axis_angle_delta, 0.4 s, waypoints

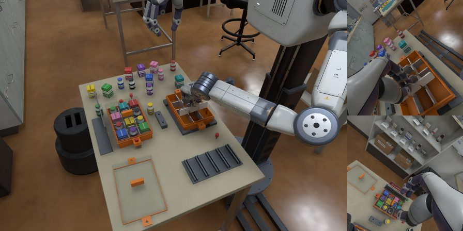R 521 11 461, 0 0 -100, 100 0 0, 35, tips 15 22 124, 24 72 125, 6 72 125, -10 40 66, -21 39 60. L 387 -14 103, -4 -7 -100, 13 99 -8, 0, tips 15 -40 123, 23 -54 125, 5 -52 125, -10 -43 56, -22 -42 51. Base. Camera 769 579 761, -30 -62 -72, -90 43 0

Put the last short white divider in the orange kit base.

right position: 0.0 0.0 0.0; gripper: 3.4; thumb: 0.0 0.0 0.0; index: 0.0 0.0 0.0; middle: 0.0 0.0 0.0; ring: 0.0 0.0 -0.1; little: 0.0 0.1 -0.1
left position: 0.0 0.1 -0.8; rotation: -0.31 0.89 -0.33 2.8; thumb: 0.0 -1.4 -0.6; index: -0.2 0.6 -0.3; middle: 0.1 0.8 -0.4; ring: 0.0 0.0 0.0; little: 0.0 0.0 0.0
base: 0.0 0.0 0.0
